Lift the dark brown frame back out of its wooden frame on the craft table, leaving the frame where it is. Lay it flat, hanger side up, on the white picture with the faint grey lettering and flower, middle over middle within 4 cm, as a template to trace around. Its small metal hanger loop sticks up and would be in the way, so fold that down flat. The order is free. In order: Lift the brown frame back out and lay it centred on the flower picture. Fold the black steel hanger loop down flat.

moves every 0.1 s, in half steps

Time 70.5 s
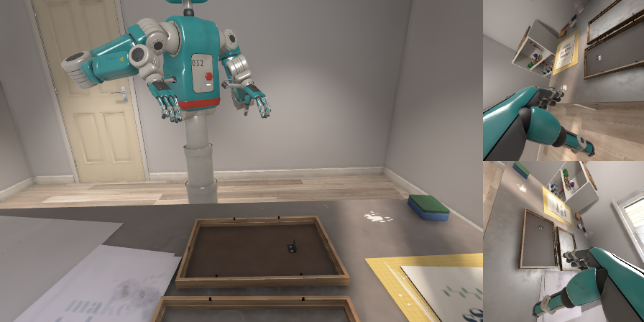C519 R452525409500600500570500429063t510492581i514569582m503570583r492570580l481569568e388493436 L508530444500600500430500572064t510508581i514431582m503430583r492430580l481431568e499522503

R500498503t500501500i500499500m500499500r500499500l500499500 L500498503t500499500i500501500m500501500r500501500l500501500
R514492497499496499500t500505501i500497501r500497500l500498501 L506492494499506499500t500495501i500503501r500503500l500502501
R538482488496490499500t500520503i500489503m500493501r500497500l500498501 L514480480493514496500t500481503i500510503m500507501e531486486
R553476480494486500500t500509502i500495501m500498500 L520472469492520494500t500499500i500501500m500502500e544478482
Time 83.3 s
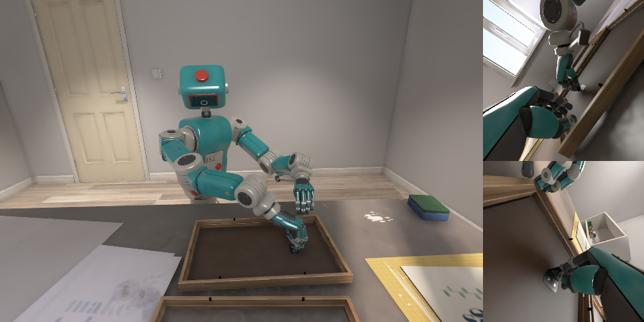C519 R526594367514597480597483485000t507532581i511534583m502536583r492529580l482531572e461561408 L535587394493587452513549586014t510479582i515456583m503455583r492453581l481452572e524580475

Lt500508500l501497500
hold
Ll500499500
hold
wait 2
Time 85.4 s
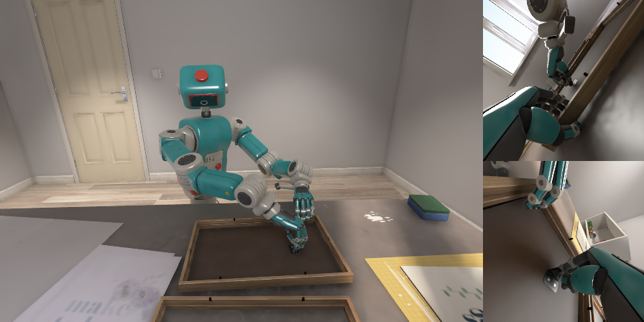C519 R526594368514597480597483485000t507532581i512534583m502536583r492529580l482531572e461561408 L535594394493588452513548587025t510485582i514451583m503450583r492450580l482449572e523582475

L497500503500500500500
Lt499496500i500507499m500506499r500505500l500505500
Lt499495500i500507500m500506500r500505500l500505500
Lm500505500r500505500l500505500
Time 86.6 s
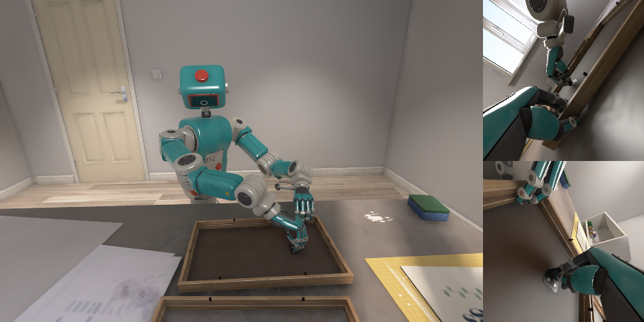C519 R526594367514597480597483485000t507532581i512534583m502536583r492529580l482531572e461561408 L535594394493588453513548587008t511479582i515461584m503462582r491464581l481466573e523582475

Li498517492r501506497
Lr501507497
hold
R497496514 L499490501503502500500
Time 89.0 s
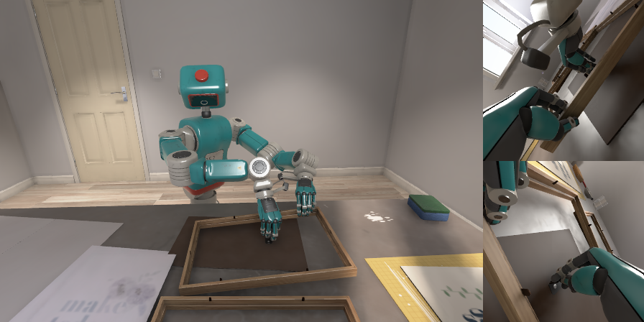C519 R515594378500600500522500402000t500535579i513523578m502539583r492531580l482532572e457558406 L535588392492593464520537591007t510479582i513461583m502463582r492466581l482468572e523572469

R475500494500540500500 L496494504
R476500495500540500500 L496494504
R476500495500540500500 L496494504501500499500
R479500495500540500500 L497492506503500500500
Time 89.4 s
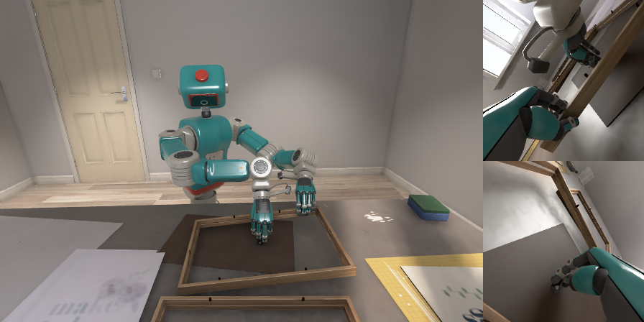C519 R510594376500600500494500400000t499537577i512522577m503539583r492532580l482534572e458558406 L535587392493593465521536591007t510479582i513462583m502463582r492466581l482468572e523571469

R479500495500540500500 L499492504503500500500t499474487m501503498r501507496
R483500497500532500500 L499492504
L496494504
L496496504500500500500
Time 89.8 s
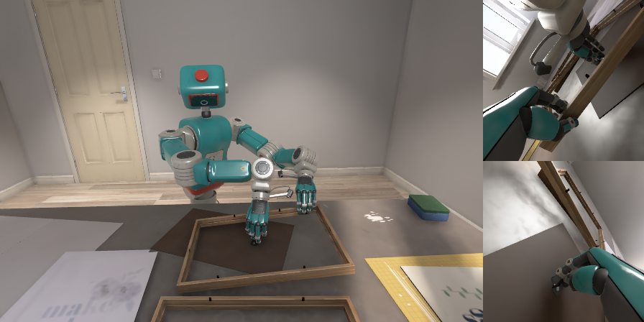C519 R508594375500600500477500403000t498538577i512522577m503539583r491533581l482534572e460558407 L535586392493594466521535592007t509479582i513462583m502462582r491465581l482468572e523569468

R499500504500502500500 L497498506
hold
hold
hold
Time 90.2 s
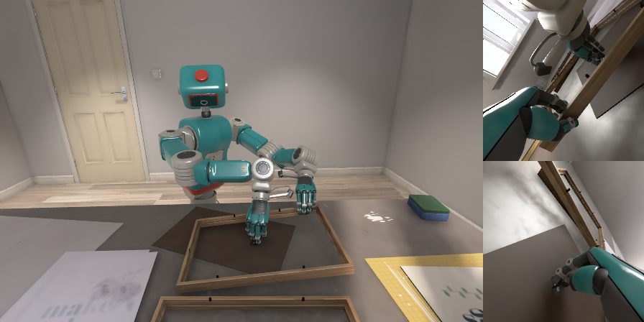C519 R508594375500600500477500403000t498539577i512522577m503539584r491533581l482534572e460558407 L535586392493594466521534592007t509479582i513462583m503462582r491465581l482468572e523569468

hold
hold
R499498501 Lt500475488m500503499
hold
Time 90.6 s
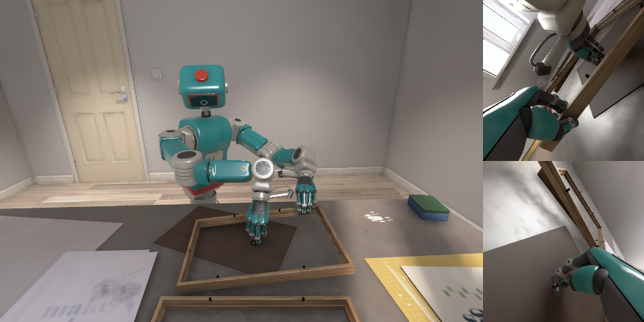C519 R508594375500600500477500403000t498539577i512522577m503539584r491533581l482534572e460558407 L535586392493594466521534592007t509479582i513462583m502462582r491465581l482468572e523569468

Rt514515492r500496500l500497500
hold
hold
R497498506500486500500 L496516507
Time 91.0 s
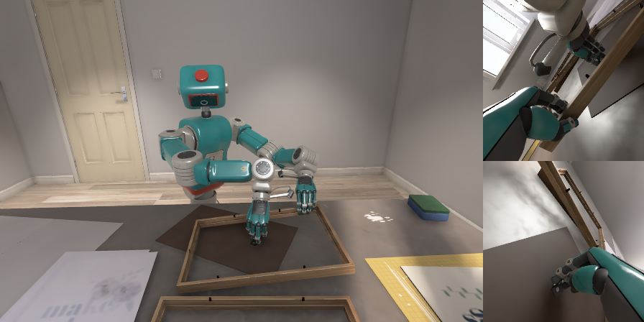C519 R508594375500600500478500403000t498539576i512522577m502539584r491530581l482531572e460558407 L535586392493594466521534592007t509479582i513462583m502462582r491465581l482468572e523569468

R497498506500470500500 L496534507500500500500
R497498506500462500500e476496490 L497538506e497504500
R497498506500460500500r501502499l500503500 L497530506
R494498506500462500500t514512495i500501501m501490496 L498516507
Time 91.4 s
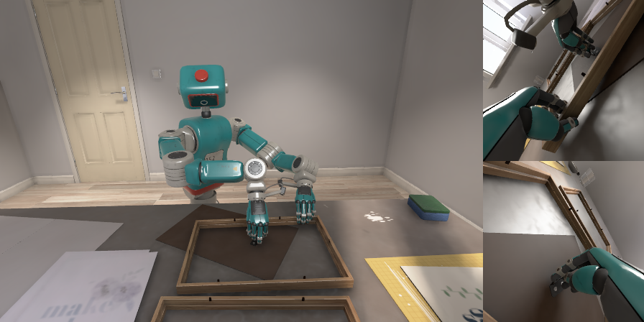C519 R508594375500600500505500400000t498539577i513525579m502539584r491531580l482532572e454558405 L535594392493594467521534592007t509479582i513462583m502462582r491465581l482468572e523571469

R494498506500462500500t513509497i500501500m501491496 Lt500480492i500513494m500502499r502506497
R496498504500462500500r500498500l500498500 Lt500493498i500505499m500501500r501502499
R496498504500460500500t513511495i500494497 Lt500501500i500499500m500499500r500499500l500499500
R497498506500460500500t513513493i499491495 Lt500503500i500497500m500497500r499497500l499497500
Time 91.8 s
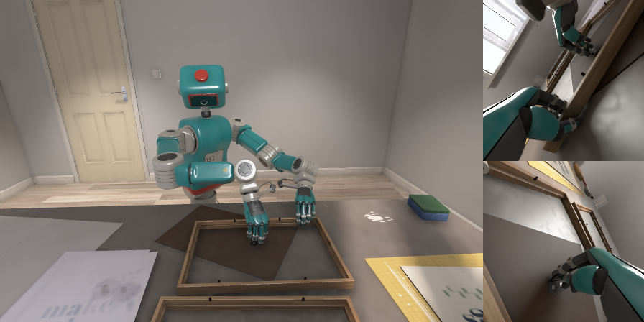C519 R507594376500600500529500404000t499538577i513530581m502538584r491530581l482532572e448558403 L535594392492594467521534592010t510480582i513461584m502462583r491465581l482468572e523572469

R497498506500462500500t513516491i499488493m501490496 Lt499504500i500495500m500495500r499496500l499495500
R496498504500462500500m501491496 L498494507t499508499i500490499m500491500r500489500l499486501
R494498503499460499500m500492496 Lt500505500i501493499r501491499
R496498504499460499500i498486491 L496496507t500502500r501493499
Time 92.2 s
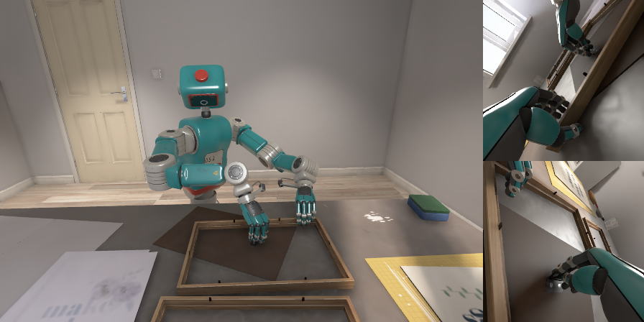C519 R506594376500600500557500418000t499537577i514533582m502538584r492530580l482531572e443559402 L535594392493594466521534592025t509487582i513452583m502453583r491454580l481454573e523571469

R496498504500460500500 L493498507i501500500r501496500l501495499
R496498504500462500500e490496498 L489498505500498500500
R497498503500462500500i498483490m501493497 L482498507500496500500r500499500
R496498501500460500500 L479498507500494500500
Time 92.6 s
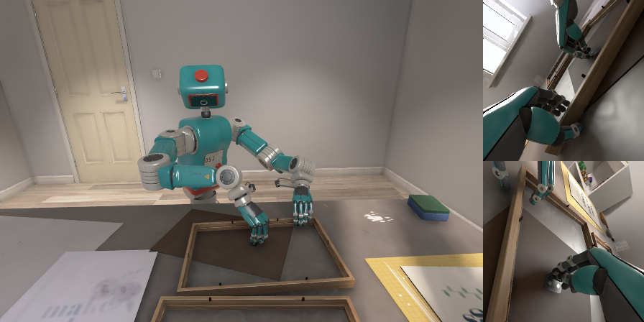C519 R506594376500600500578500437000t500536578i514534583m502538584r492529580l482531572e440558402 L532594392493594467519534592025t509487582i514452583m502452583r492452580l482451572e523573470

R497498503500462500500 L477498505m501500500
R497496503500476500500t511519489m501495498 L483498505500498500500
Rt509519489m501491495r499503501
hold
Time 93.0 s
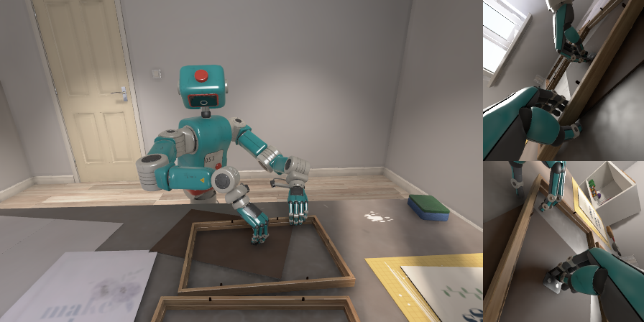C519 R506594376500600500586500449000t502535579i514534582m501537584r492528579l482531572e439558402 L530594392494594467518534592025t509487582i514452583m503452583r492452580l482450572e523576471

hold
Rt508520488r499504502
Rt504511495i499491496m501495498r499502501 Lt500494500i500505500m500505500r500505500l500506500
Rt501500500i500499500m501500500r500500499
Rt500498500i500502500m500502500r500502500l500502500 Lt500494500i500506500m500505500r500505500l500506500
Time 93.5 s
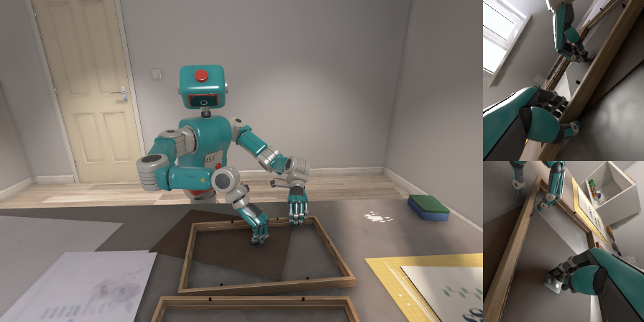C519 R506594376500600500586500448000t501534579i513535583m501538584r492528579l482531572e439558402 L530594392494594467518534592017t509483582i514456583m503456583r492455580l482455572e523576471

Rt501496500i501503499m500504499r499504500l501503500 Lt500495500i500506500m500505500r500505500l500505500
Rt503488501i500509499m500507498r499514501l499512501 Lt500495500i500506500m500505500r500505500l500505500
Rt505486502i500510499m501507499r500517501l499512501 Lm500505500r500505500l500504500
Rt506488502i500509500m501504500r501515501l500511500 Lt500500499i500501499m500505500r500505500l500504500
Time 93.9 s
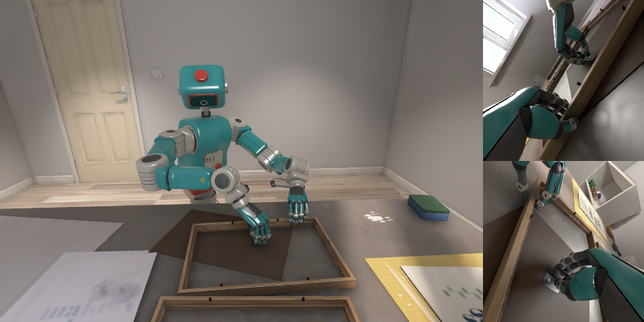C519 R506594376500600500586500449011t504524581i514544582m501545583r491538579l481541573e439558402 L530594392494594467518534592010t510480583i514460584m503461583r492461580l481461572e523576471

Ri500503500m501501499r501513500l501504499 Lm500505500r500505500l500505500
Rt503497501i500499501m501498499r502511500l500503499 Lt501491498i500505499m500500499r500506500l500505500
Ri500497500m501498499r502508500l500502500 Lt502483495i500509498m500501498r500504500
Rt501499500i500498500r500498501 Lt502478492i499512496m500503497
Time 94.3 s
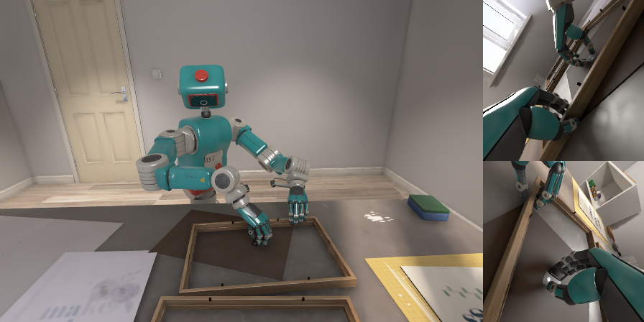C519 R506594376500600500586500449019t509517582i514547583m502546583r493551579l482546572e439558402 L530594392494594467518534592009t510480582i514461583m503462583r491466581l481466572e523576471

Rr499495501 Lm500504498r501504498
Rr499494501 L499500504t500487495i499507497m500502499
Lt500486495i500508497m500503499
Lt501484494
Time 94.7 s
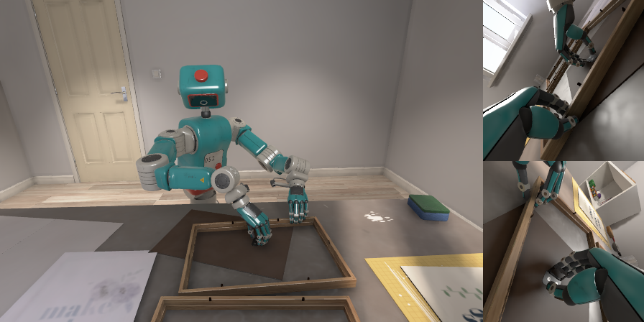C519 R506594376500600500586500449019t509517582i514545583m503546582r492547581l482547572e439558402 L530593392494594466518534592005t510477582i513463583m503463582r492467580l481467572e523575471

Lt501483493i500509496
R500498503500494500500 Lt501482492i500510496m500503499
R500498500500486500500
R499498499500480500500
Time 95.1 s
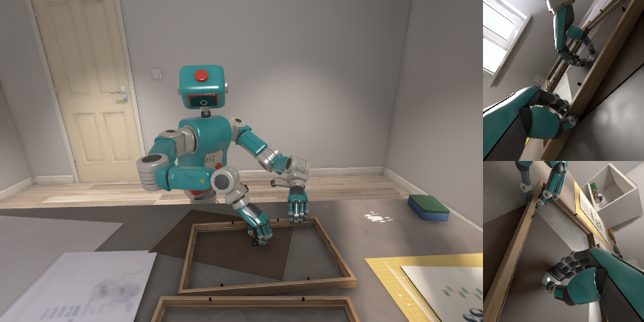C519 R506594375500600500588500453019t509517582i514545583m503545582r492546581l482547572e439559402 L530593392494594466518534592004t510477582i514463583m503463582r492467580l481467572e523575471

R499496499500480500500
R499496499500484500500 L499496504504500499500
L499486504510502499500
L497478503514506497500t499483493i498511495r501504498
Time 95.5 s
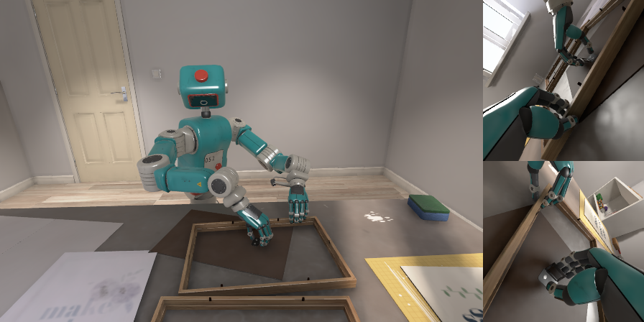C519 R506594374500600501593500463019t509517582i514545583m503545582r492546581l482547572e439559402 L530593392494595470518531593004t511477582i515462583m503463582r492467581l481467572e523574470

L496472504516508496500
L497472506514506497500
L497476506511504497500
L497482506509502497500
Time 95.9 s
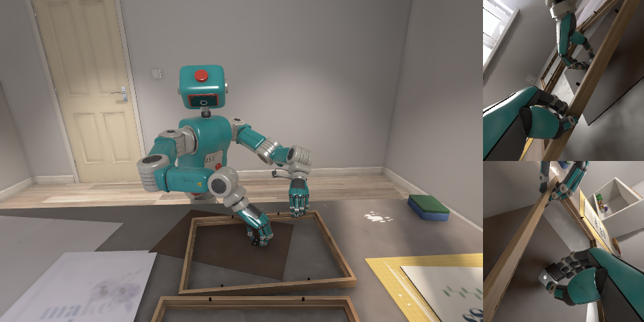C519 R506594374500600500593500463019t509517582i514545583m503545582r492546581l482547572e439559402 L530588392495598479523522595004t510477582i512463583m502463582r492468580l481467572e522566466

hold
hold
hold
hold
hold
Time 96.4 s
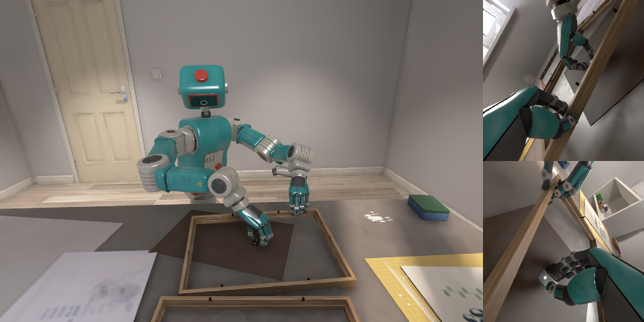C519 R506594374500600500593500463019t509517582i514545583m503545582r492546581l482547572e439559402 L530587392496598482524519595004t510477582i511463583m502463582r492468580l481467572e521564465

L498498510e504494504
Lt498483493i502511495
L497498508
hold
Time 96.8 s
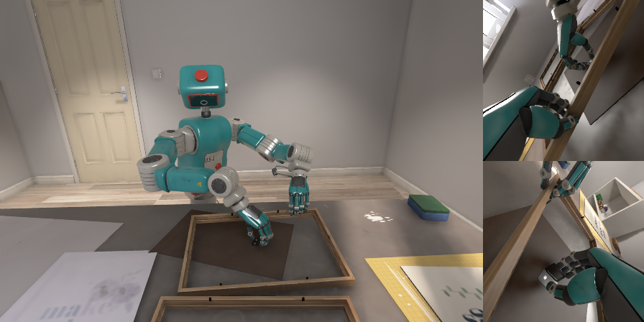C519 R506594375500600500593500463019t509517582i514545583m503545582r492546581l482547572e439559402 L530587392496598482523519595004t511477582i515462583m503464582r492468580l481467572e522564466

hold
hold
R498498507 Lt497482493i497510496m500501500
R500498508t500504500i500496500m500496500r500494500l500495500
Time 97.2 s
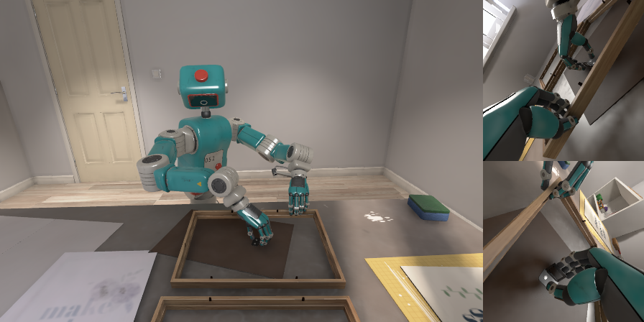C519 R506594375500600500593500463019t509517582i514545583m503545582r492546581l482547572e439559402 L530587392496598482523519595004t510477582i514463583m502463582r492467581l481467572e522564466

R500498508
Rt500504500i500495500m500496500r500494500l500494500 Lt498484493i500511495m501503499r500505497
Rt500504500i500495500m500495500r500494499l500494500
Rt500504500i500495500r500494499l500494500
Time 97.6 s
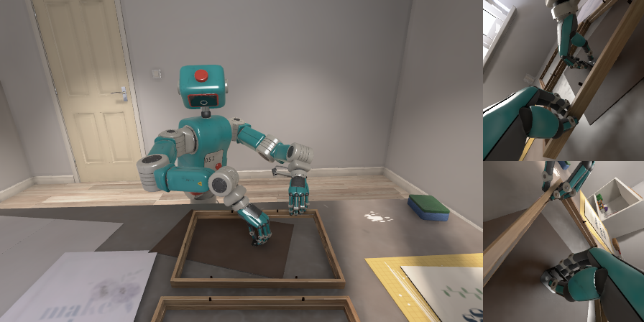C519 R506594375500600500593500463009t510521582i514540583m503540583r492539581l481540572e439559402 L530587392496598482523519595004t510477582i515463583m503464582r491467580l481467572e522564466

Rt500504500i500495500m500495500r500494500l500494500
Rt500504500i500495500m500495500r500495500 Lt498482493i498510496m500501500r501503499
Rt500504500i500495500m500495500
Rm500498500r500499499l501498500
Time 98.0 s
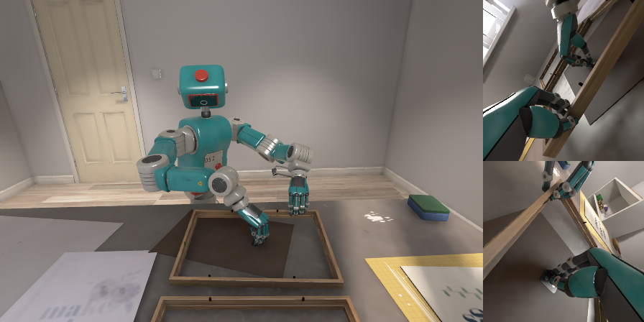C519 R506594375500600500593500463000t510525582i514534583m503534583r492534581l481534572e439559402 L530587392496598482523519595004t510477582i515463583m503463583r491467581l481467572e522564466

Rt501508497i500496498m500499499r500498499l501497500 Lm500502499r502505497
Rt502512495i499495497m500499498
Rt502514493i499494497m500498498
Rt502516492i499494496m500497498r501497499
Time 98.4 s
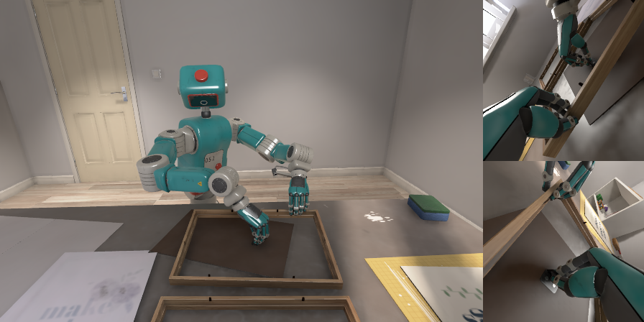C519 R506594375500600500593500463000t510527582i513532582m503533581r491533580l482531573e439559402 L530587392496598482523519595004t510477582i515463583m503463582r492467580l481467572e522564466

Rt502516492i500493496
Ri500492496m501497499l500499500
Rt501515493i499491495
Rt501513494r500498499 Li498511495r500504498
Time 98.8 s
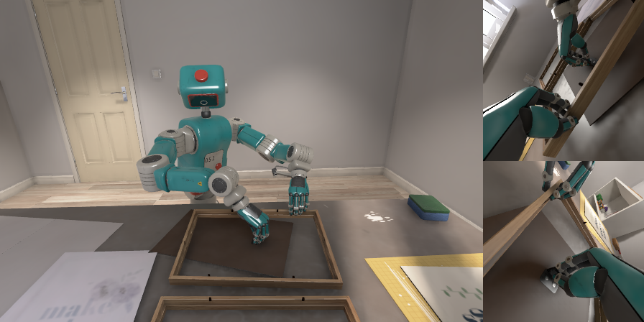C519 R506594375500600500593500463000t511530580i516532582m503532581r492531580l482530573e439559402 L530587392496598482523519595004t510477582i515463583m503463582r492467580l481467572e522564466

hold
R500500506500510500500 L497498508
R498500510500526500500
R496500513499536501500 L497498508500502500500
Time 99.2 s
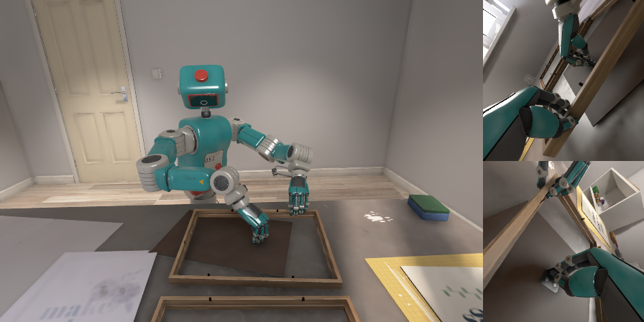C519 R506594376500600500588501452000t510530580i517531582m504532581r492530579l482530573e439559402 L530587392496598482524519595004t510477582i515463583m503463582r492467580l481467572e522564466

R496498513497540500500
R496498513499540499500
R496498513501540499500 L497498508500502500500e501490501
R496498510500540500500 Le503488500
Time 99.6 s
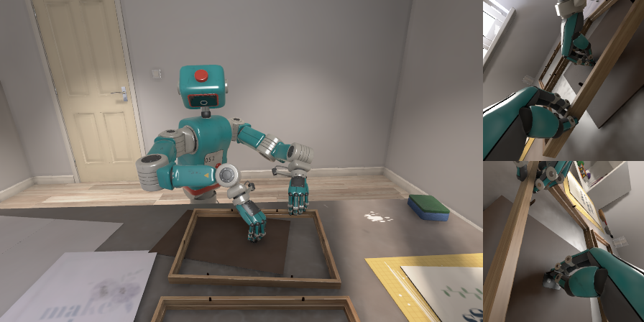C519 R505594378500600500573500431000t510530580i517530581m504533582r492530579l482530573e438559402 L530587392496598482525519595004t510477582i515463583m503463582r492467580l481467572e523563466

R497498508500540500500t503512495i496492496m499495498
R497498506500540500500e521494502 L497498508500502500500
R497498503500540500500t504513494
R494496500500540500500t506516491m501494497 Li498512494m500501500r501505497
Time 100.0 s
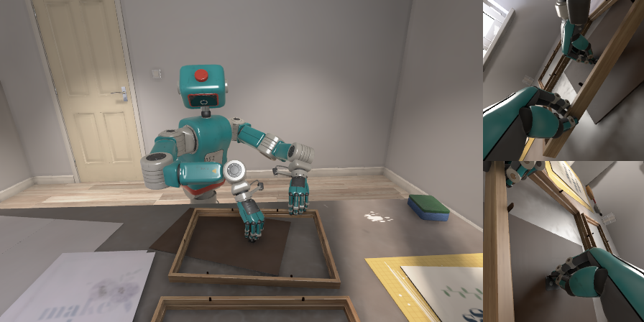C519 R504594378500600500550500413000t507529581i514529581m502533582r492530579l482530573e441557402 L530587393495598482526518595004t510477582i515463583m503463582r492467580l481467572e523562466

R496498499500540500500t508519489i499492496r500499500
R496498496500540500500t507519489i499491495m501494496 L497496508500502500500
R496498496500540500500t505513494i499493497m500495497
R494498494500540500500t506516492i500493496 L497496508500502500500t498482492i494514493r501504498
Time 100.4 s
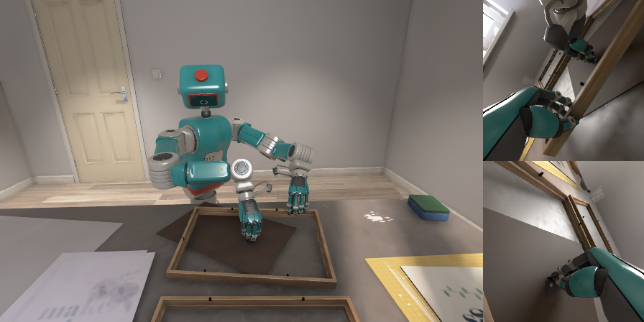C519 R504594377500600500520500402000t507528581i513528581m502532581r492529579l482530573e445558402 L530587393495598482526518595005t510478583i519462583m503464582r492467580l481467572e523562466

R494498491499540501500t508520489m501494496r500499500 L497496508
R496498490499540501500t510523487m501494497
R496498490500540500500i500494496 L498496510t500487495m500505498r501508496
R496500490500542500500t513523487i500496498r500499500 L498494510500502500500
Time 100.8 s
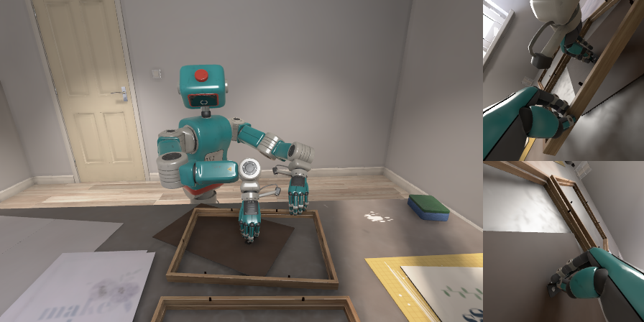C519 R504594375500600500496500400000t503527581i513523578m502533581r492528579l482530573e451558404 L530586393495598482527518595003t509475581i513462583m503461583r492465581l481467572e523562466

R495500489500542500500t510524486m501495498r500501500l500501500
R494500491499530501500l500503500
R494498497 L500496508
R496498501500504500500
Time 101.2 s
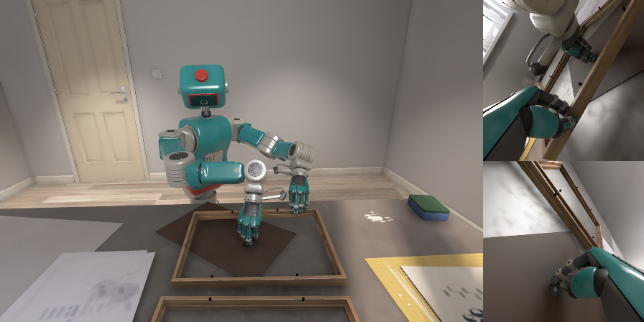C519 R503594373499600500475500403000t500532578i513522578m502535582r492530580l482533572e455558405 L530586393495598483528518594004t509476582i512463583m503463583r492467580l481467572e523561466

Rt512519490i500499499m501492497 Lt499485494i501512495m500503499r501504497
Rt511515494i500501500m501494498
Rt511512495
Lt498483493i495514493m500501499r500501499
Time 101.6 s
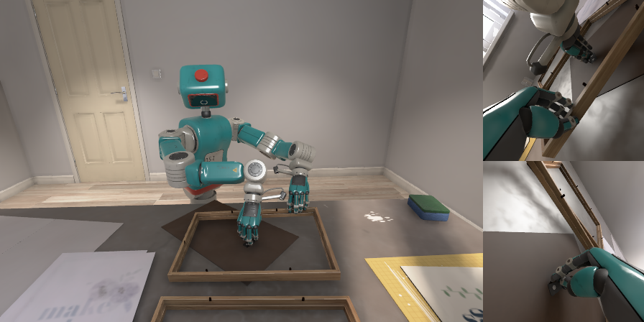C519 R503594373500600500475500403000t501533579i513525579m503535582r492529579l482533573e455558405 L530586393495598483528518594004t511478583i518465582m503464583r493467579l481467572e523561466

R497498508500492500500r500501500 L497498508497500500500
R494498517500478500500 L497500508496498501500e508502506
R491498522500466500500e470496490 L498510510493498501500t500483493i498511494
R488498522500460500500i500499500l500497500e462494490 L498520510490498501500
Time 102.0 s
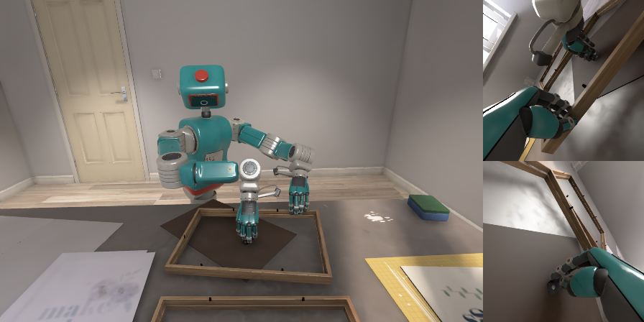C519 R502594375500600500489500401000t502532579i514526579m503535582r492530579l482533573e451558404 L530587393495598480527521594004t508477582i514464582m502463583r492465580l481467572e525562467

R490498518500460500500 L498526510489498503500
R494498511500460500500i499495498m500495499 L497528508490498504500t502484494m501503499r500504498l501501500
R497498506499460501500 L497522508491498503500
R497498506499460501500t508512494i498492495m500496498 L497512508
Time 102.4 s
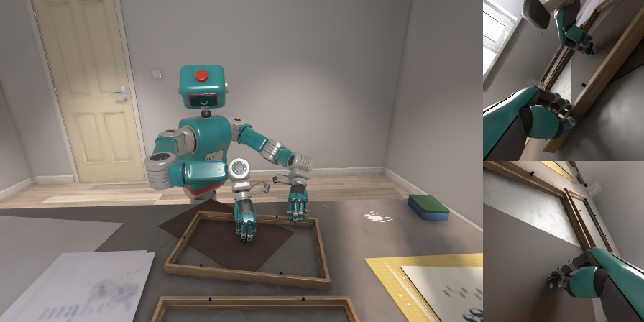C519 R501594377499600500521500402000t503531580i513530582m503534583r492530579l482530573e444558402 L530593393493596473525528593004t509477582i516464582m503463583r492465580l482467572e526568470

R496498504500464500500t504507497i500495497m500498499 L498504507t500492497i498506497m500501499r500502499
R496498504500470500500t500501500i502499500m500501500 L499502504499500501500t499500500i500499500m499500500r501500500l499499500
R497496503500478500500t499498500i501500500m500502500r500503501l499503501 L499500504t500502500i501498500m500498500r500498500l499497500
R496496501500484500500t500496500i500501500m500504500r500504500l500502500 L498500507496500501500t500504500i501496500m500495500r500496500l499496500
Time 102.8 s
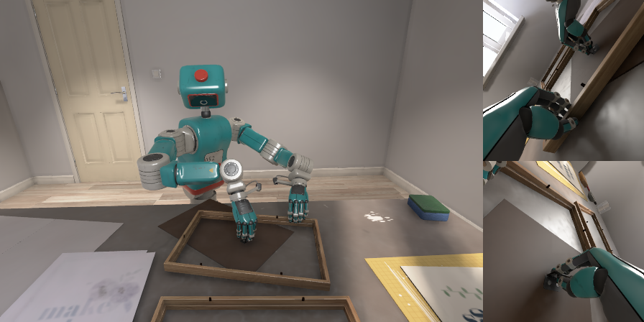C519 R500594377499600500540500408000t503530580i515533583m503537583r492529578l482532573e439558402 L530593393493596472525529592007t509479582i516462582m503462583r492463580l481466572e526569471

R497496503499486499500t501488501i499508499m500510500r499515502l499510501 L498500507494498500500t500505500i500494500m500492500r500493500l500488500
R499496504499484499500t504488502i499516499m500511499r499519502l500515500 L498502507494498500500i499493500m500493500r500493500l500490500
R500498503500478500500t505491502i500517497m500507500r500516501 L496502507496498501500t501502500i498494501m500497500l501494500
R500498503500470500500t504495501i499512498m499501500r501512499l501507499 L497502508496498501500i498498500l501497500
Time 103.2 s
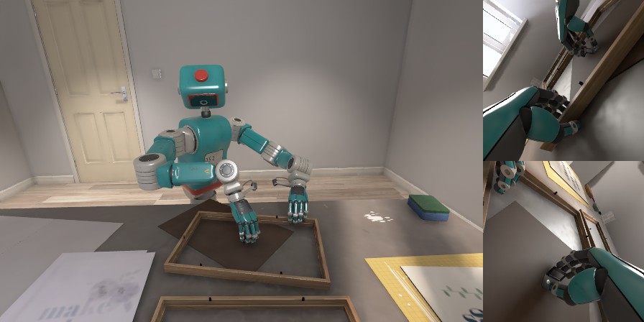C519 R500594377500600500553500415020t507518582i515548581m503547582r492548580l482546573e437558402 L530594394492595468523532592019t510483582i515455583m503455583r492456580l482456572e527571472

R500498503500464500500t503498500i499501500r500502500l500503499 L498500507496498501500t501499500i499500500r500499500
R501498507500462500500t502499500i499497502r500497500
R501498507500470500500i500496501r500496501
Ri500497501
